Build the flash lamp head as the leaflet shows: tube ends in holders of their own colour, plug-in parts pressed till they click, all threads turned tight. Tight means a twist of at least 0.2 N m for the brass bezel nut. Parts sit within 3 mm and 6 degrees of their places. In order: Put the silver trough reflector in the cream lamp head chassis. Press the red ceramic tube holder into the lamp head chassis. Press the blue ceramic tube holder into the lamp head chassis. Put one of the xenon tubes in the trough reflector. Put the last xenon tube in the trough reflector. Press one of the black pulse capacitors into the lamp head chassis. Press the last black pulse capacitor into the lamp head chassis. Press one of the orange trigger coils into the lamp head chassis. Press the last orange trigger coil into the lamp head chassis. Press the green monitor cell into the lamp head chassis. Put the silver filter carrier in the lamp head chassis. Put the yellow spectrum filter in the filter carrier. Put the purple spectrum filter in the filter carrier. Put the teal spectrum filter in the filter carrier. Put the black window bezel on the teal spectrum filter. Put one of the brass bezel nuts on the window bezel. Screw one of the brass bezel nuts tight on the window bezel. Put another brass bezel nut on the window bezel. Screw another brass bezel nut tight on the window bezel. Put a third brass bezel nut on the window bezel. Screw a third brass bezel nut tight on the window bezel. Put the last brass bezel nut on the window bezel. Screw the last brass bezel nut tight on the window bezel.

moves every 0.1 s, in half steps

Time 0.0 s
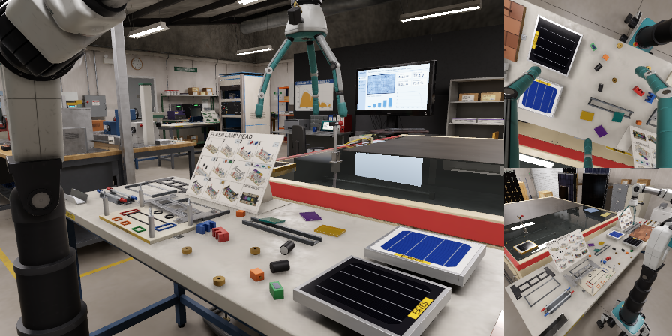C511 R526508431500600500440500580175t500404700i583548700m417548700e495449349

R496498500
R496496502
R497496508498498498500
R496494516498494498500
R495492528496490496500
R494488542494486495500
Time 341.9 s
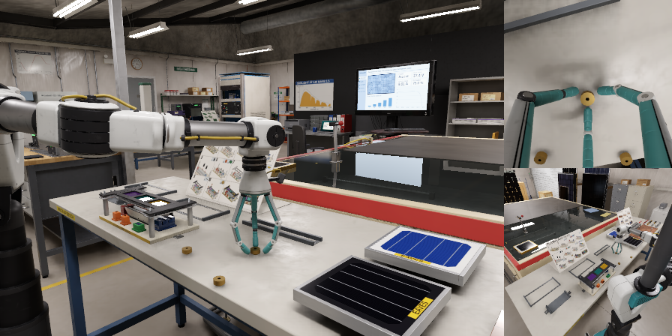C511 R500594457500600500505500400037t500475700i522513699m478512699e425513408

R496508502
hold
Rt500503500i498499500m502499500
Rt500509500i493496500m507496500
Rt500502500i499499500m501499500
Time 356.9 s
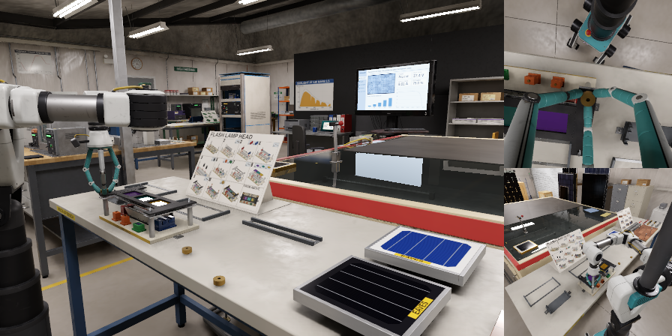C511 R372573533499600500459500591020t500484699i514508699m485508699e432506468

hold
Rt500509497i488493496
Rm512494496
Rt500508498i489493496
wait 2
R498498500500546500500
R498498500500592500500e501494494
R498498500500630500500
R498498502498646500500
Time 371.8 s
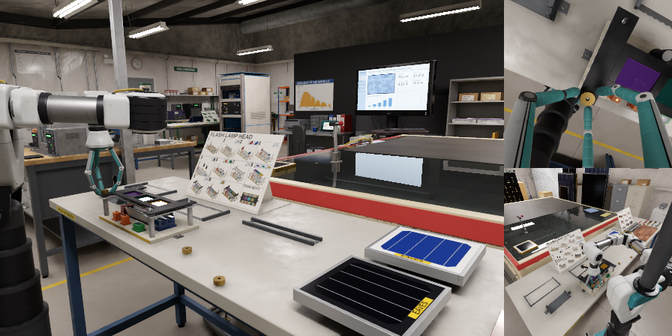C511 R372573533500600500573500431033t500477700i520511699m480511699e432507468

R498498502500348500500
R496498502500348500500
R496498502500350500500
R496500502500350500500e500490498
R498500502500350500500
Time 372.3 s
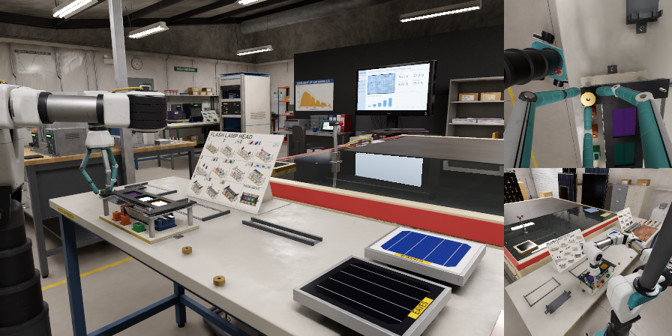C511 R372573533500600500598500518033t500477700i520511699m480511699e432506468

R498500502500348500500
R498498500500348500500
R498498500500348500500
R498498502500348500500
R498498502500348500500
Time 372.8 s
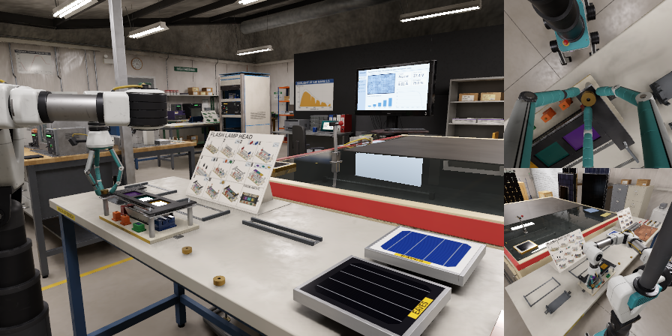C511 R372573533499600500524500597033t500477700i520511699m480511699e432505468

R498498502500356500500
R498498502500396498500
R498498502500440498500
hold
Rt500503500i498499500m502499500
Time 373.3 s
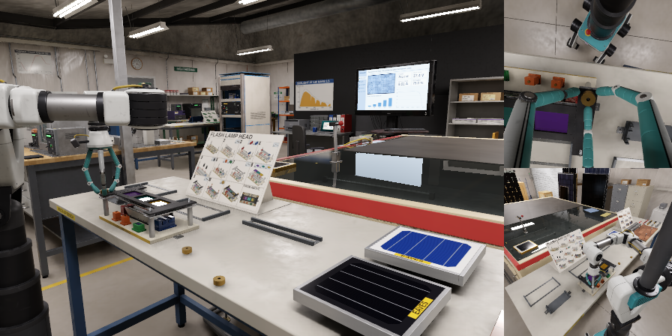C511 R372573533500600500459500591033t500477700i520511699m480511699e432505468

Rt500505500i496498500m504498500
Rt500505500i496498500
Rt500504500i496498500m504498500
Rt500507498i492495498m508495498
Rt500514495i483490494m516490494
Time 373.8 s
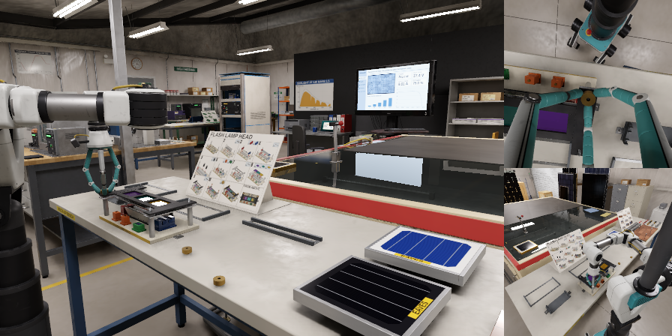C511 R372573533500600500458500591020t500484699i515508699m486508699e432505468

Rt500512495i485492494m514492494
Rt500509497i488494496m511493496
Rt500507498i490495496m510494496
Rt500508498i489495496
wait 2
R498498502500544500500
R498498502500588500500
R498498502500624500500
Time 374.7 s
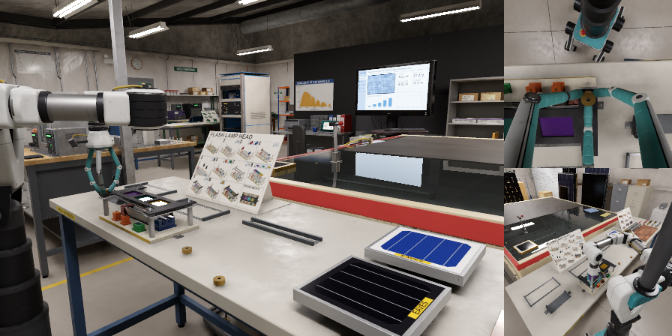C511 R372573533500600500484500599020t500484699i515508699m486509699e432505468

R498498502500636500500
R498498502500640500500
R498498502500642500500
R498498502500642500500e501498494
R498498502500644500500i487496495m510493496
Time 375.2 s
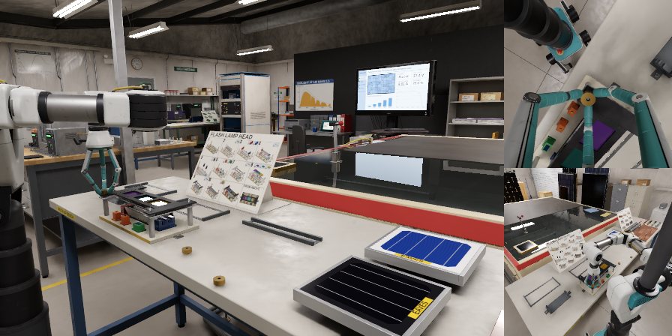C511 R372573533500600500572500570020t500484699i515507699m486508699e432506468

R498498500500644500500t500510497i486496495m511492496
R498498500500644500500
R498498500500642500500t500511497i485495495m512492495
R498498500500638500500t500513496i482493494m516490494
R498498500500618500500t500521492i472487488m525484488
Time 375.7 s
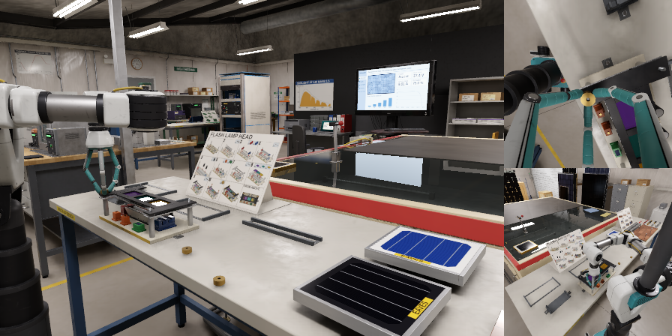C511 R372573534500600500598501480019t500484699i515507699m486508699e432506468

R500498500500594500500t500523491i470486487m528483487
R500498498500574500500i470487487m527483487
R500496498500564498500
R500496496500562498500i470488487
R500496496500560498500
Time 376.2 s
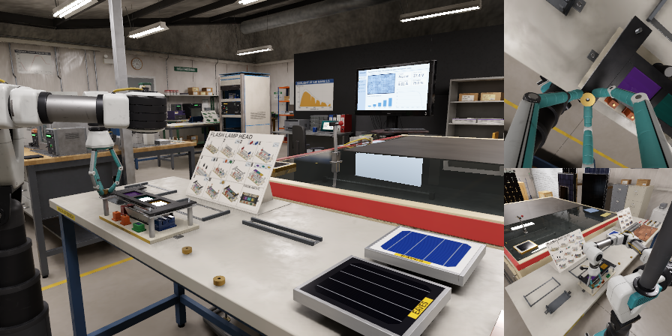C511 R372573534500600501575501434018t500484699i514506699m486508699e432507468

R500498496500560500500
R501498494500560500500
R499496494498560500500
R499496494498560500500i470490487m527482486
R499496494498560500500
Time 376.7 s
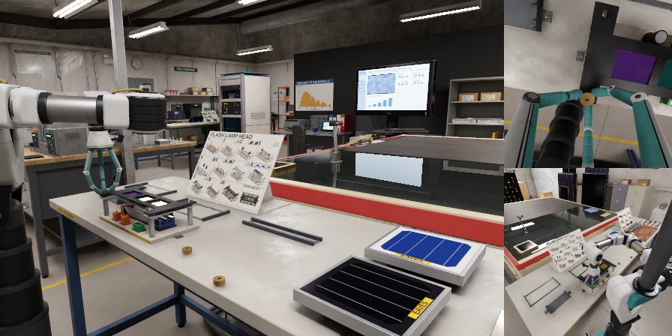C511 R372573533500600500542501409018t500484699i514505698m487507698e432507467

R497498492500560500500e501494494
R497496492500560500500
R497496492500560498500t500524491i468492487m527481486
R497496494498560500500
R495496493498560500500t500525490i467493486m527480486
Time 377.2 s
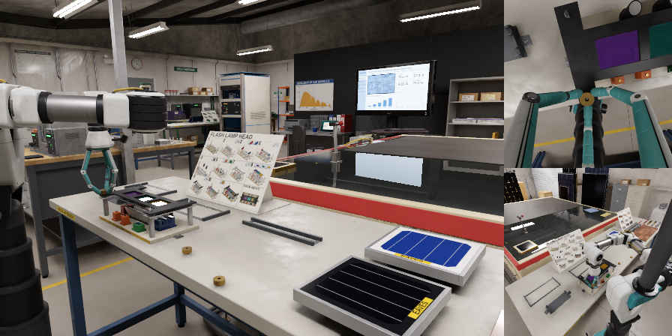C511 R372573533500600501506501400018t500483699i514504698m487508698e432507467

R495496493498560500500
R493496493498560500500t500525491i467495487m527479486
R493496493500560500500i466495486m526478485
R492496495500560500500t500526490i465496485m526476485
R492496495500560500500
